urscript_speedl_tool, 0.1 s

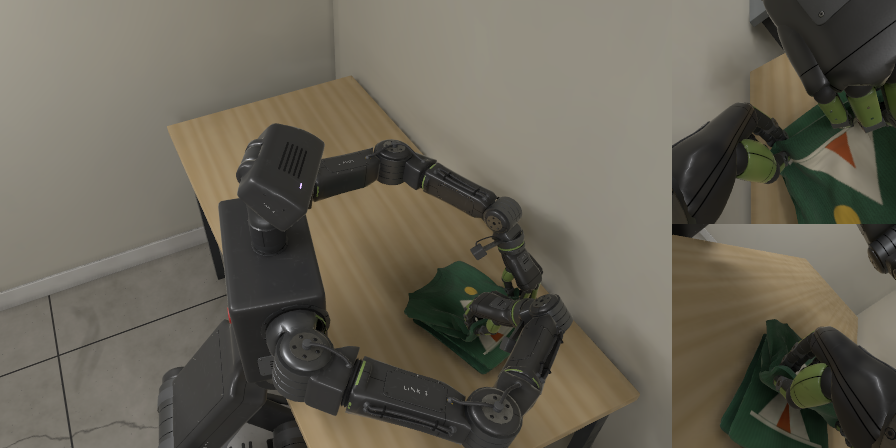R 279 1154 806, -12 98 13, -68 -18 71, 2, tips 16 44 122, 17 62 125, 4 60 124, -13 56 122, -28 57 109. L 372 1155 899, -11 99 12, -69 -16 71, 0, tips 11 -47 121, 20 -61 126, 4 -62 126, -13 -55 122, -28 -56 109. Base. Camera 1261, -2 71 71, 100 3 0

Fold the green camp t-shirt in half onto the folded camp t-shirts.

speedl(in_tool([0.006, -0.056, 0.038, -0.12, 0.01, -0.03]), a=5) # right
rq_move(255) # right
set_thumb([0.000, 0.000, 0.000]) # right
set_index([0.000, 0.000, 0.000]) # right
set_middle([0.000, 0.000, 0.000]) # right
set_ring([0.000, 0.000, 0.000]) # right
set_little([0.000, 0.000, 0.000]) # right
speedl(in_tool([-0.006, -0.067, 0.043, -0.04, -0.02, -0.01]), a=5) # left
rq_move(255) # left
set_thumb([0.000, 0.000, 0.000]) # left
set_index([0.000, 0.000, 0.000]) # left
set_middle([0.000, 0.000, 0.000]) # left
set_ring([0.000, 0.000, 0.000]) # left
set_little([0.000, 0.000, 0.000]) # left
set_base([0.000, 0.000, 0.00])
